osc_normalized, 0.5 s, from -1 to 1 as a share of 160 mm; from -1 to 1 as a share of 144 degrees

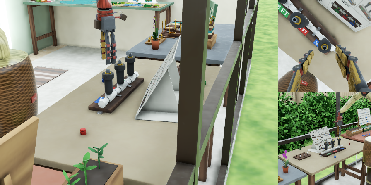R 538 26 226, 0 0 -100, 54 -84 0, 65. Base. Camera 797 -1336 633, -8 92 -38, 100 9 -1

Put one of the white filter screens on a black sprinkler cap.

[0.000, -0.007, 0.001, 0.000, 0.000, 0.000, 0.02, 0.063, 0.207, 0.000]
